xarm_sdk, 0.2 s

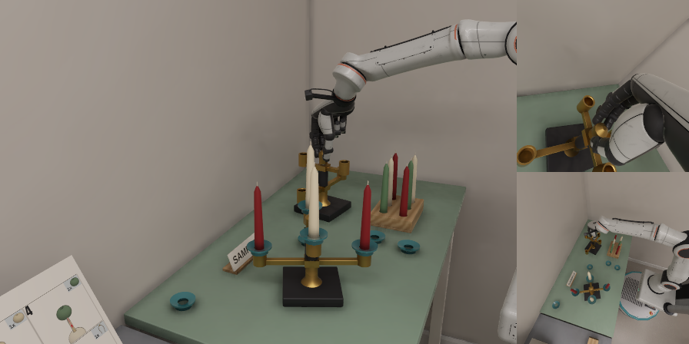R 738 -111 190, 2 0 -100, 74 -67 1, 20, tips 20 45 176, 34 86 179, 8 88 178, -14 61 80, -31 59 72. Base. Camera 111 1088 627, 55 -76 -34, -82 -58 -3
arm.set_servo_cartesian([738.2, -111.0, 189.5, 179.2, -1.0, 47.6])
arm.set_gripper_position(124)
arm.move_thumb(20.5, 45.5, 176.1)
arm.move_index(33.9, 85.6, 178.7)
arm.move_middle(8.4, 87.8, 177.8)
arm.move_ring(-14.3, 61.0, 79.6)
arm.move_little(-31.1, 59.4, 72.1)
base.move(0.0, 0.0, 0.0)

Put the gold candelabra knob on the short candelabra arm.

arm.set_servo_cartesian([736.9, -108.9, 191.6, 179.3, -0.5, 43.7])
arm.set_gripper_position(42)
arm.move_thumb(21.0, 46.5, 175.6)
arm.move_index(33.9, 84.7, 178.3)
arm.move_middle(8.5, 87.4, 177.3)
arm.move_ring(-14.7, 61.1, 79.5)
arm.move_little(-30.2, 59.0, 72.6)
base.move(-0.1, 0.0, 0.0)
